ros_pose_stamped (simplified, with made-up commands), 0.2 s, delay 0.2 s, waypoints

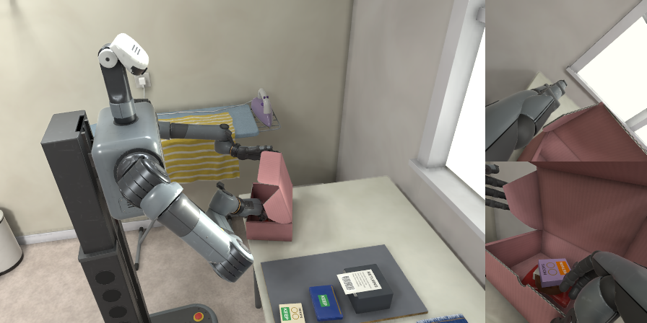R 423 95 84, 11 42 -90, 99 -7 8, 37, tips 17 19 124, 26 73 124, 6 73 125, -15 73 121. L 520 278 189, 15 -98 -14, -98 -17 13, 28, tips 59 -103 74, 33 -142 97, 6 -153 102, -22 -142 100. Base. Camera 159 -996 1034, 18 83 -53, 97 -24 -5
right_pose: {position: {x: 0.4227, y: 0.0952, z: 0.0841}, orientation: {x: -0.707, y: -0.671, z: -0.187, w: 0.118}}
right_gripper: {position: 0.0368}
right_thumb: {thumb_x: 0.0166, thumb_y: 0.0194, thumb_z: 0.1239}
right_index: {index_x: 0.0259, index_y: 0.0729, index_z: 0.1244}
right_middle: {middle_x: 0.0056, middle_y: 0.0725, middle_z: 0.1245}
right_ring: {ring_x: -0.0149, ring_y: 0.0733, ring_z: 0.1211}
left_pose: {position: {x: 0.5198, y: 0.2776, z: 0.1892}, orientation: {x: 0.604, y: -0.452, z: 0.470, w: 0.459}}
left_gripper: {position: 0.0277}
left_thumb: {thumb_x: 0.0585, thumb_y: -0.1033, thumb_z: 0.0737}
left_index: {index_x: 0.0333, index_y: -0.1424, index_z: 0.0968}
left_middle: {middle_x: 0.0056, middle_y: -0.1525, middle_z: 0.1018}
left_ring: {ring_x: -0.0216, ring_y: -0.1421, ring_z: 0.1000}
base: {forward: 0.0000, left: 0.0000, turn_left: 0.000}

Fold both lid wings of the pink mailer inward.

right_pose: {position: {x: 0.4515, y: 0.0790, z: 0.0843}, orientation: {x: -0.706, y: -0.673, z: -0.187, w: 0.116}}
right_gripper: {position: 0.0354}
right_thumb: {thumb_x: 0.0172, thumb_y: 0.0209, thumb_z: 0.1237}
right_index: {index_x: 0.0256, index_y: 0.0732, index_z: 0.1244}
right_middle: {middle_x: 0.0056, middle_y: 0.0729, middle_z: 0.1254}
right_ring: {ring_x: -0.0151, ring_y: 0.0728, ring_z: 0.1211}
left_pose: {position: {x: 0.5196, y: 0.2773, z: 0.1885}, orientation: {x: 0.604, y: -0.451, z: 0.470, w: 0.459}}
left_gripper: {position: 0.0286}
left_thumb: {thumb_x: 0.0584, thumb_y: -0.1037, thumb_z: 0.0739}
left_index: {index_x: 0.0336, index_y: -0.1423, index_z: 0.0968}
left_middle: {middle_x: 0.0056, middle_y: -0.1521, middle_z: 0.1016}
left_ring: {ring_x: -0.0217, ring_y: -0.1441, ring_z: 0.0964}
base: {forward: 0.0002, left: 0.0000, turn_left: 0.000}
